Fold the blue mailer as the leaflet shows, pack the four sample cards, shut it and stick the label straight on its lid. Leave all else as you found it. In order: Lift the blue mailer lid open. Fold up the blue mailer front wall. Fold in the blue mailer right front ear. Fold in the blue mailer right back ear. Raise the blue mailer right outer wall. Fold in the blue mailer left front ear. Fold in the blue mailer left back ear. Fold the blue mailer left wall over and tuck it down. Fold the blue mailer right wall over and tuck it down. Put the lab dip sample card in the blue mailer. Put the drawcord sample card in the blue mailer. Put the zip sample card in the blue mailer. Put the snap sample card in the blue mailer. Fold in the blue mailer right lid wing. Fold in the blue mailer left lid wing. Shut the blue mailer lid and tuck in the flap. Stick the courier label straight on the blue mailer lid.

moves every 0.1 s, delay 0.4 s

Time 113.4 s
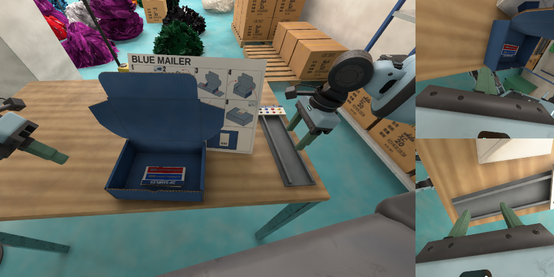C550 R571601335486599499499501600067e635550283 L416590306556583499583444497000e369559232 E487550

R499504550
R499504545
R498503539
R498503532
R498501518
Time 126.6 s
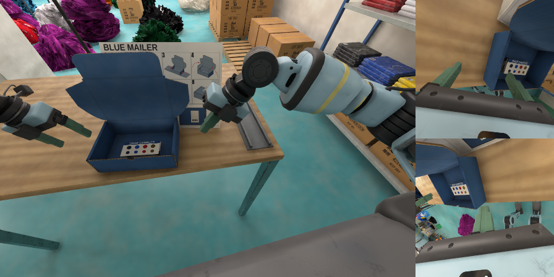C550 R500590332444583497583556505000e602559308 L404599330532592520594466507100e374560243 E487550

R497499538503531507500 L500520500
R492499538503528506500e484503506 L499521499
R487500537502524505500e476502509 L499520499
R480500528501515503500
R476501515501506501500
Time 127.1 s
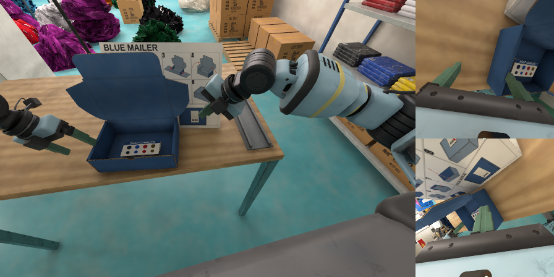C550 R499589350442576529570565469000e602560308 L404607329534592521593464507101e374563241 E487550

R481500497501502500500
R488501481500502500500
R487501472500506500500
R481502472501511500500
R477503477501517501500e469503505
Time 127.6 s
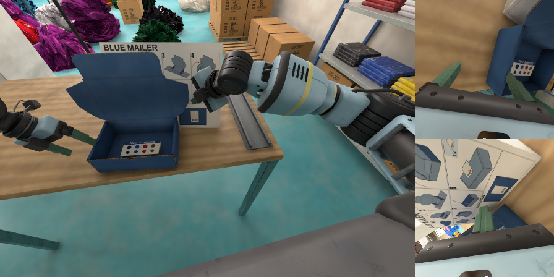C550 R491589365450571550550571450000e590562312 L404608329538590522591460507102e374564241 E487550

R477502484502522501500e458504505
R476500492503525501500e449513501
R475501497504525502500e444522495
R472501504505521502500e444523490
R470502511505516501500e447520486
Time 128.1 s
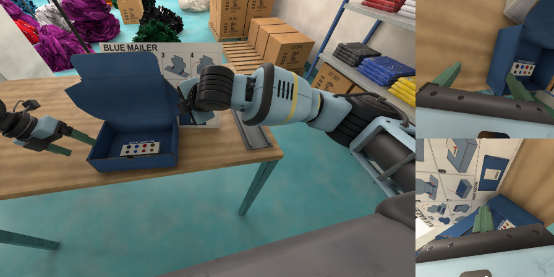C550 R483589352459570559540572443000e581564313 L404608329538590522591460507102e373564241 E487550

R474502519504510500500e458516486
R480503524502505500500e470514487
R486503525501502500500e480509490
R491503524e487502495
R495502515
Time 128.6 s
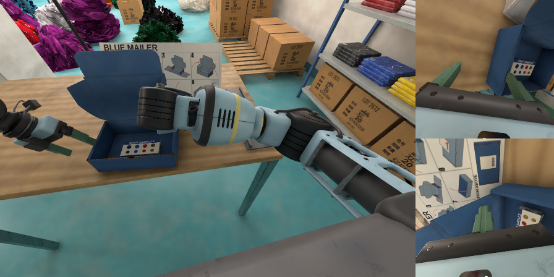C550 R470588352485563576512577438000e553573310 L404608329538590522591460507102e374564241 E487550

R497500507
hold
hold
hold
R501502485498495500500
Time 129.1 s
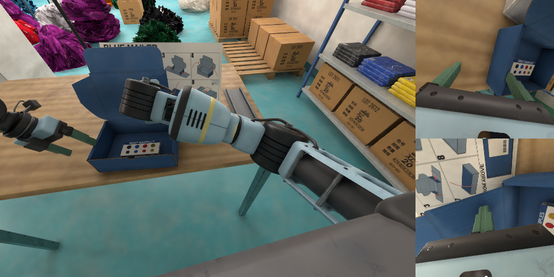C550 R464589362489562578509579439000e543576306 L404608329538590522591460507102e374564241 E487550

R503503469496489499540
R509506465494481495540e527509504
R513507468493474491540e535504507 L499517499
R517508477493471489540e538500507 L499508500
R518509485494469487540e537497506 L498498500498498506500
